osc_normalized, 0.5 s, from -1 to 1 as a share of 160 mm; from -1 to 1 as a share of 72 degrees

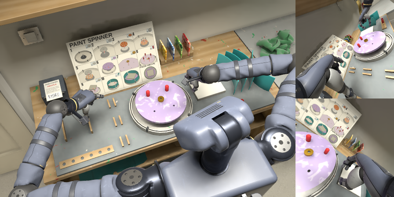R 520 -158 137, 0 1 -100, 100 3 0, 30, tips 14 24 124, 24 69 125, 7 69 125, -10 40 66, -21 39 59. L 517 287 180, 16 -19 -97, -63 74 -25, 72, tips 15 13 123, 16 -105 124, 6 -43 74, -10 -40 67, -21 -39 60. Base. Camera -209 246 1199, 56 -15 -82, -30 -95 -3

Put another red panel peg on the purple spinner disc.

[-0.366, -0.631, -0.034, -0.005, -0.004, 0.000, 0.39, 0.000, 0.000, 0.000, 0.000, 0.000, 0.000, 0.000, 0.000, 0.000, 0.000, 0.000, 0.000, 0.000, 0.000, 0.000, 0.000, 0.000, 0.000, 0.000, 0.000, 0.000, -0.50, 0.000, 0.000, 0.000, 0.000, 0.000, 0.000, 0.000, 0.000, 0.000, 0.000, 0.000, 0.000, 0.000, 0.000, 0.000, 0.000, 0.000, 0.000]
